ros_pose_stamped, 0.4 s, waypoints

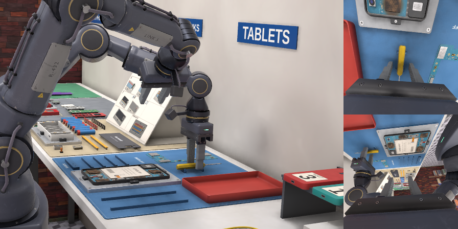R 444 -41 1080, -1 71 -70, -100 -1 0, 40. L 619 51 876, 0 0 -100, -1 100 0, 45. Base. Camera -86 -1355 1301, 40 90 -18, 92 -40 4
right_pose: {position: {x: 0.4438, y: -0.0414, z: 1.0799}, orientation: {x: -0.655, y: 0.651, z: 0.273, w: 0.270}}
right_gripper: {position: 0.0396}
left_pose: {position: {x: 0.6187, y: 0.0511, z: 0.8761}, orientation: {x: 0.007, y: -1.000, z: 0.000, w: 0.002}}
left_gripper: {position: 0.0451}
base: {forward: 0.0000, left: 0.0000, turn_left: 0.000}

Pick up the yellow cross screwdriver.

right_pose: {position: {x: 0.4437, y: -0.0414, z: 1.0800}, orientation: {x: -0.655, y: 0.651, z: 0.273, w: 0.270}}
left_pose: {position: {x: 0.6183, y: 0.0507, z: 0.8713}, orientation: {x: 0.007, y: -1.000, z: 0.000, w: 0.001}}
base: {forward: -0.0001, left: 0.0001, turn_left: 0.000}
